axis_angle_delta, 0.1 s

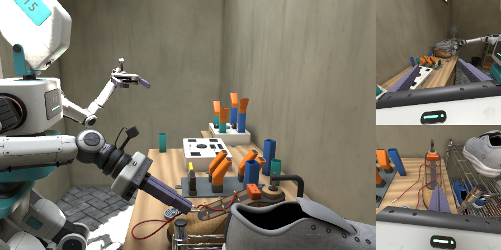R 549 -520 105, 82 -21 -54, -29 -95 -7, 1. L 439 274 323, 32 -94 -15, -94 -33 7, 128. Base. Camera 445 -1091 431, 18 96 -22, 98 -18 1

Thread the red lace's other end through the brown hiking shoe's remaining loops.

right position: 0.0 0.0 0.0; gripper: 0.0
base: 0.0 0.0 0.0
